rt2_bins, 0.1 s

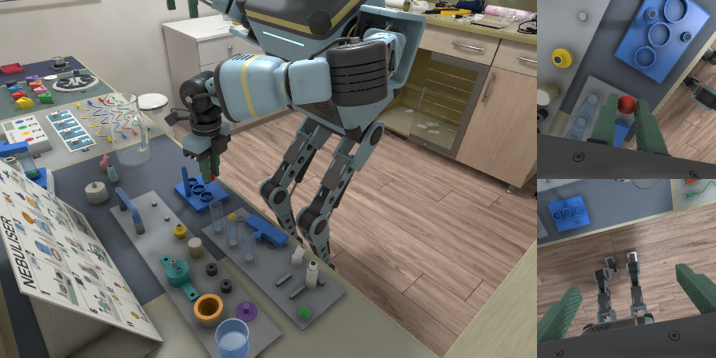R 396 -136 434, 0 0 -100, 0 -100 0, 110. L 517 146 126, 1 -2 -100, -95 -32 0, 21. Base. Camera 835 755 613, -51 -62 -60, -78 63 0

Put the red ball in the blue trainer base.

0 128 128 128 128 128 128 0 128 117 118 130 128 130 212 128 128 128
